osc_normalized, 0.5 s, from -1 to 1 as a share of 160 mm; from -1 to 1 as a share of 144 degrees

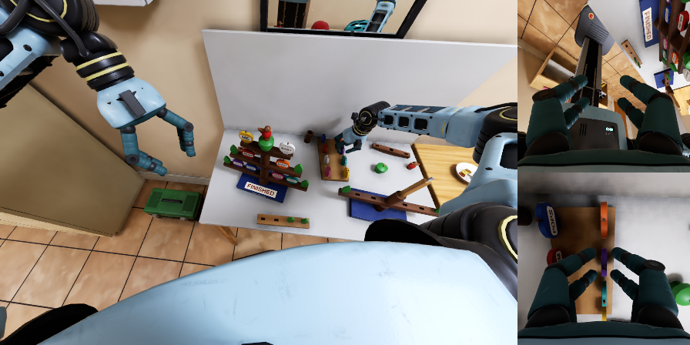R 488 -493 57, 17 -5 -98, -31 -95 0, 20, tips 19 -18 131, 19 18 131, -19 18 131, -19 -18 131. L 343 96 390, -37 -20 -91, 48 -88 0, 43, tips 19 29 131, 19 -30 131, -19 -30 131, -19 29 131. Base. Head -14 60. Camera 118 -17 661, 48 -12 -87, -24 -97 0

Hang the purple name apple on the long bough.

[-0.002, 0.001, -0.057, 0.000, 0.000, 0.000, 0.65, 0.000, 0.000, 0.000, 0.000, 0.000, 0.000, 0.000, 0.000, 0.000, 0.000, 0.000, 0.000, 0.000, 0.000, 0.000, 0.000, 0.000, 0.000, 0.23, 0.000, 0.000, 0.000, 0.000, 0.000, 0.000, 0.000, 0.000, 0.000, 0.000, 0.000, 0.000, 0.000, 0.000, 0.000, 0.000, 0.000]
